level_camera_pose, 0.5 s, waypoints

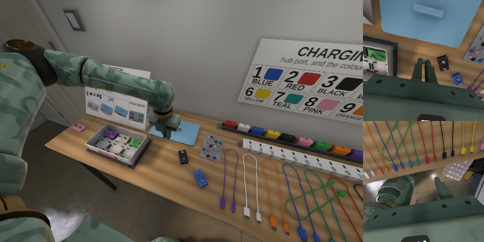R 477 329 -54, 1 100 1, 94 0 -34, 56. L -63 411 326, 0 100 0, 94 0 -35, 9. Base. Camera 1260, 0 70 71, 100 0 0
R619582237501600501594500466056 L484603332500600500594500465009 B500500500

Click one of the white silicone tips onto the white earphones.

L436603340500600500594500466006
